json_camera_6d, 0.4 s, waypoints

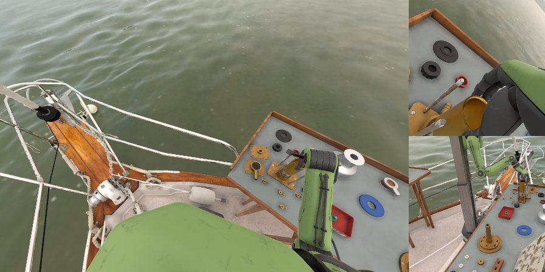R 443 126 633, 9 61 79, 68 -62 40, 49, tips 15 14 125, 24 77 126, 6 78 125, -10 43 56. Base. Camera 772, 0 -55 -83
{"arm": {"position": [0.443, 0.126, 0.633], "rotation": [-0.732, -0.495, 0.469, 0.676, -0.617, 0.403], "gripper": 0.049, "thumb": [0.015, 0.014, 0.125], "index": [0.024, 0.077, 0.126], "middle": [0.006, 0.078, 0.125], "ring": [-0.010, 0.043, 0.056]}, "base": [0.000, 0.000, 0.000]}

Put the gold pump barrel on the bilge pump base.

{"arm": {"position": [0.442, 0.141, 0.655], "rotation": [-0.746, -0.484, 0.457, 0.660, -0.628, 0.412], "gripper": 0.034, "thumb": [0.016, 0.038, 0.120], "index": [0.022, 0.064, 0.124], "middle": [0.005, 0.066, 0.122], "ring": [-0.010, 0.043, 0.056]}, "base": [0.000, 0.000, 0.000]}
